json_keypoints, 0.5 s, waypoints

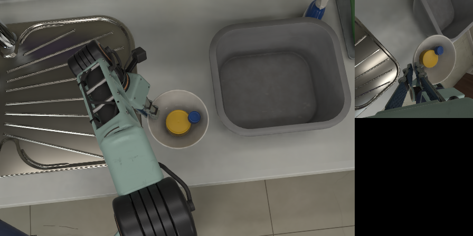R 288 284 1112, 13 -31 -94, 37 -87 34, 9. Camera 137 74 2079, 18 15 -97, 63 -78 0
{"arm": {"points": [271.8, 321.0, 1225.3, 282.3, 296.7, 1107.3, 293.2, 271.2, 1117.3]}}

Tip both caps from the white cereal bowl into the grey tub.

{"arm": {"points": [274.6, 317.7, 1244.1, 287.4, 288.4, 1128.1, 295.2, 271.3, 1135.0]}}
